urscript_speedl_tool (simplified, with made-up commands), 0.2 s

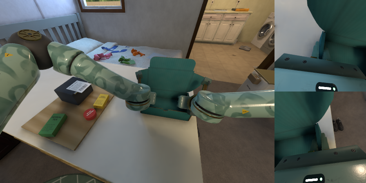R 225 368 323, 15 71 69, 98 0 -22, 9. L 29 368 365, 16 71 69, 98 0 -22, 9. Base. Head 14 42. Camera 390, -1 67 74, 100 2 0

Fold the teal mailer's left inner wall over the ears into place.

right: speedl(in_tool([-0.001, 0.001, -0.002, 0.00, 0.00, 0.03]), a=5)
right: rq_move(176)
left: speedl(in_tool([0.007, 0.001, -0.008, -0.03, 0.01, -0.01]), a=5)
left: rq_move(176)
set_base([0.000, 0.000, 0.00])
set_head([0.00, 0.00])
